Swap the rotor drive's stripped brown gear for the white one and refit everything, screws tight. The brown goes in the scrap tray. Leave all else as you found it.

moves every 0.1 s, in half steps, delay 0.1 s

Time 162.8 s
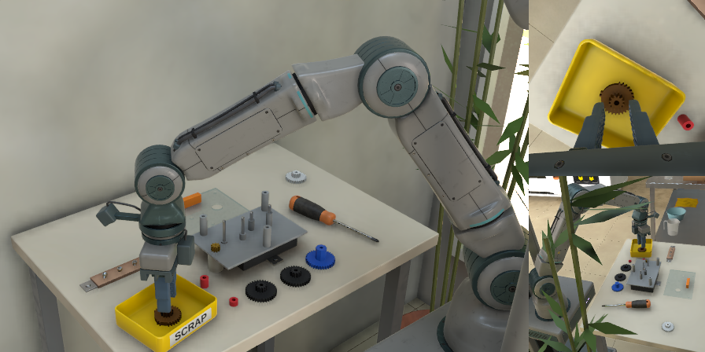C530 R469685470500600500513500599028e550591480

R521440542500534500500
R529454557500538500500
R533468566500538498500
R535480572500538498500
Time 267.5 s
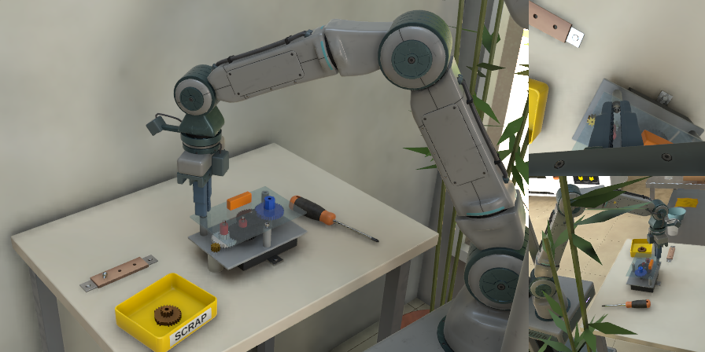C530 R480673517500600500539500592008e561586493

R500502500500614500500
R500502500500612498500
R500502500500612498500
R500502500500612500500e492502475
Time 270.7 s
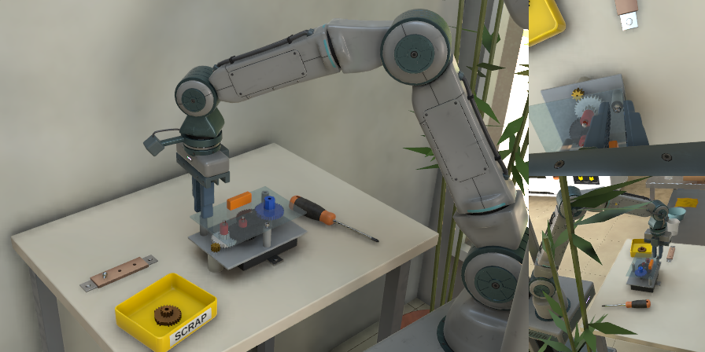C530 R480674517500600500438500579015e562586498

R502500501500388500500e505500513
R502500500500388500500
R500500498498388500500
R500502500498388500500
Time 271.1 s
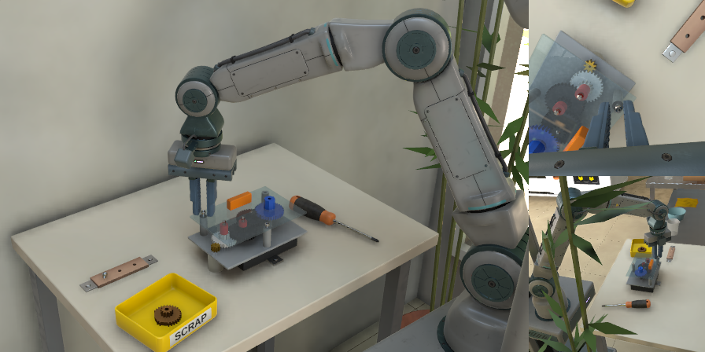C530 R480674517500600500400500507015e563587501

R500500502500388500500
R500500500500386500500
R500500500500394500500
R500500500500434500500
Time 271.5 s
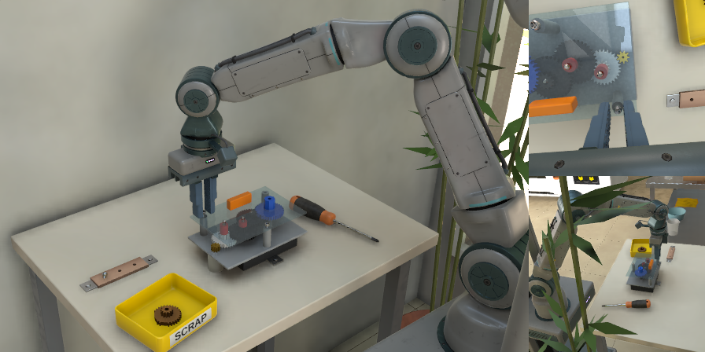C530 R480674517500600500428500431015e564588506

R500500500500476500500
R500500500
hold
hold
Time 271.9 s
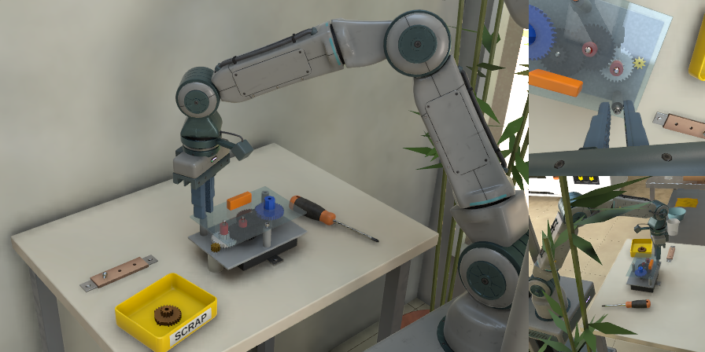C530 R480674517500600500451500413015e565588508

hold
R498498500500500500485
hold
hold
hold
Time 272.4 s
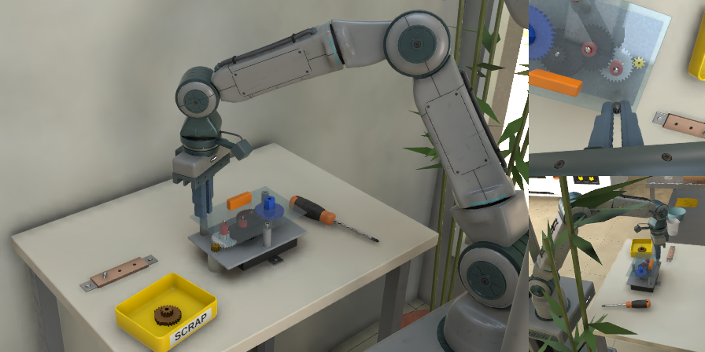C530 R480674517500600500451500413008e564589508

R499500502500508500500
R499500502500546500500
R499500502500588502500
R499500502500610502500
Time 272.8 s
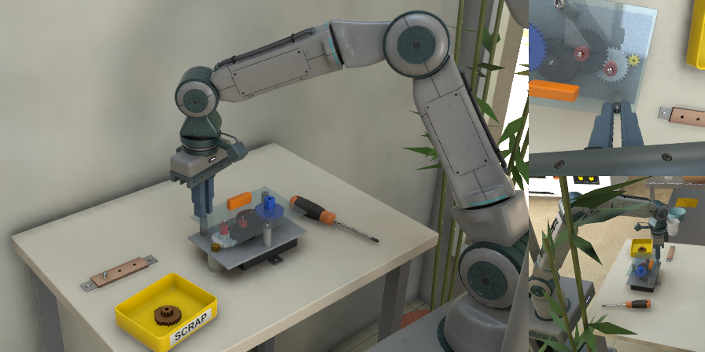C530 R480674517501600500433500426008e564588508

R499498502502614500500
R499498502502614500500
R500498502502614501500
R500498502502614501500
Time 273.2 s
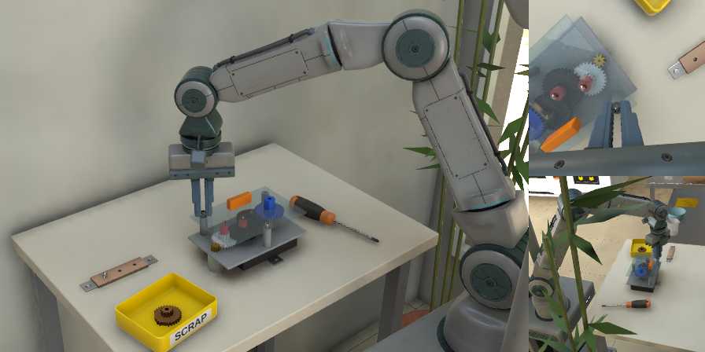C530 R480674517500600500400500499008e563587503

R500498502500614500500
R500498502500614500500
R500498502500614500500
R500498502500614500500
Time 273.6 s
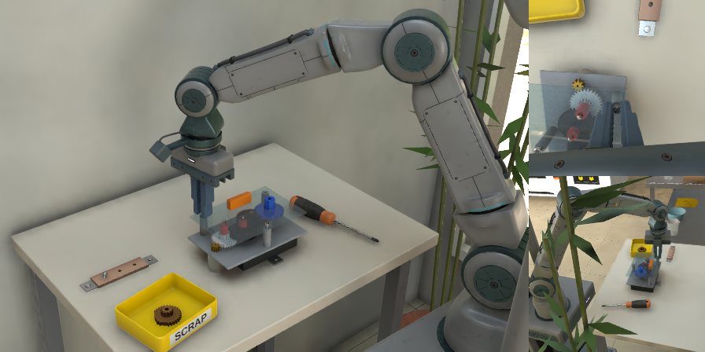C530 R480674517500600500432500574008e562586499

R500498502500612500500
R500498502500612498500
R500498502500612498500e492500475
R500498502502612500500
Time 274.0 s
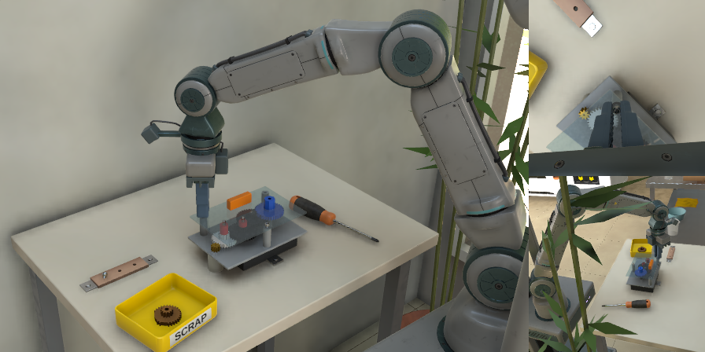C530 R480674517500600499509501600008e561586495

R500498500502614500500
R500498500500614500500
R500498500500612500500
R500498500500612500500
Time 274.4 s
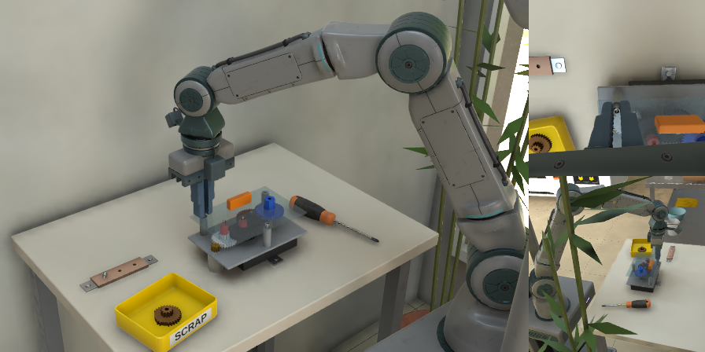C530 R480674517500600500580500560008e560586490

R500498500500612500500
R500498500500612500500
R500498500500612500500
R500498500500614500500
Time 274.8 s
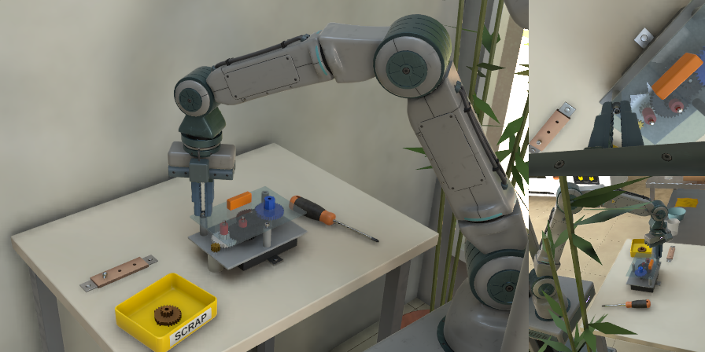C530 R480674517500600500598500482008e559586487

R498498500500614498500
R498498500500612498500
R498498500500612500500
R498498500500612500500
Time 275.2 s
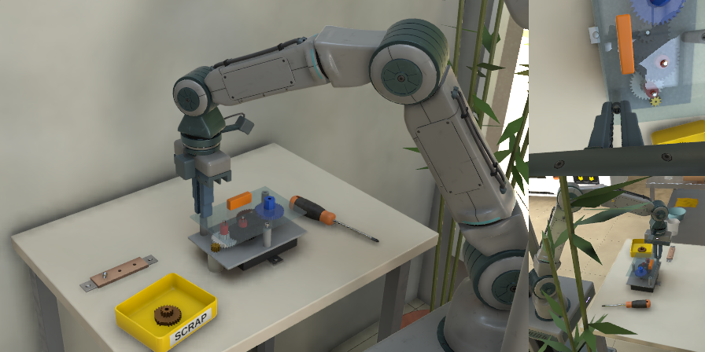C530 R480674517501600500553499415008e557587483

R498498500500598500510e492504475
R498498500500520502507
R498498500502438501500
R503500503502396500500
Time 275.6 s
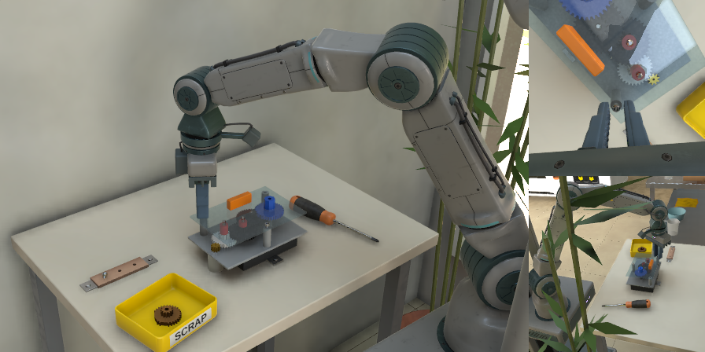C530 R480674517500600500518500402015e556587479

R500500500500388500500
R500500500499386502500
R500500500500386502500
R502500500500388500500
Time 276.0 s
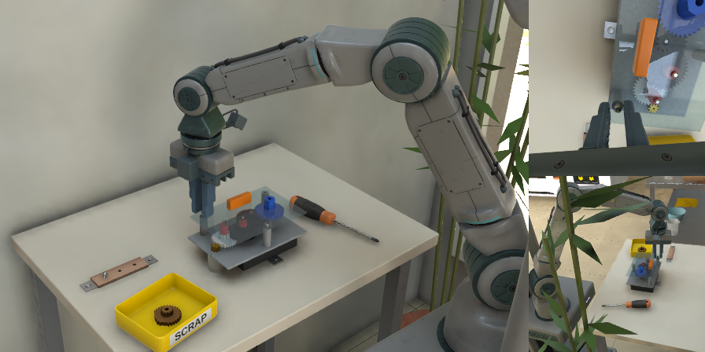C530 R480674517500600500584500446015e558587484

R500500500500388500500
R500500502500388500500
R500500500500386500500
R500500500500386500500
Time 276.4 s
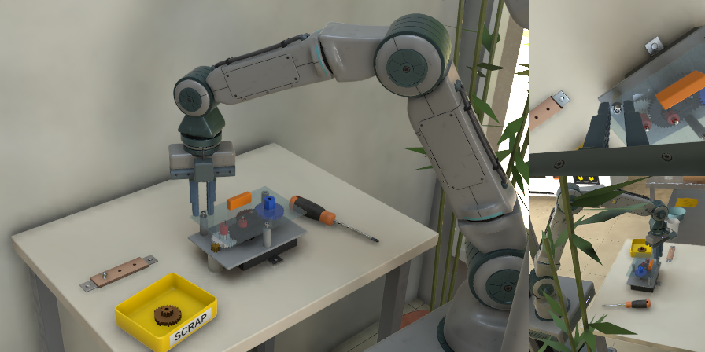C530 R480674517500600500597500526015e559586488

R500500500500388500500
R502498500500388500500
R500498500498388500500
R500500500498388500500
